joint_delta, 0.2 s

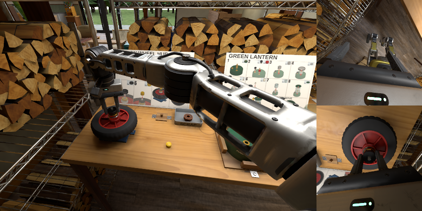R joints 90 -1 -91 36 -89 90 46, 588 -40 127, 0 0 -100, 15 99 0, 35. L joints 1 132 31 132 -39 81 -130, 257 225 311, 0 0 -100, 0 -100 0, 110. Torso joints 406. Base. Head -24 37. Camera 119 -35 473, 73 -32 -60, -40 -91 0

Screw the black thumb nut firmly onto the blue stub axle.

R500493500484501499796465 L499500500499499500499500 B500500500
